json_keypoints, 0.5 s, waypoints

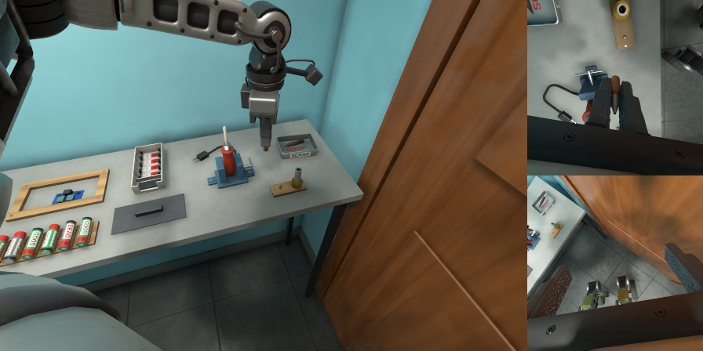R 253 -190 554, 50 0 -87, 0 -100 0, 110. L 494 209 155, 0 0 -100, -95 -32 0, 11. Base. Head 25 46. Camera 113 35 475, 63 30 -72, 43 -90 0
{"right": {"points": [193.1, -190.4, 657.5, 253.2, -125.2, 553.8, 253.1, -255.2, 553.5]}, "left": {"points": [493.6, 210.0, 275.5, 479.4, 204.5, 155.4, 508.4, 214.4, 155.5]}, "base": [0.0, 0.0, 0.000], "head": [0.443, 0.802]}

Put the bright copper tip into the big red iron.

{"right": {"points": [193.0, -190.7, 657.4, 253.0, -125.5, 553.6, 252.9, -255.5, 553.3]}, "left": {"points": [484.7, 296.3, 329.4, 475.1, 292.7, 209.4, 494.0, 299.1, 209.4]}, "base": [-0.1, 0.0, 0.000]}
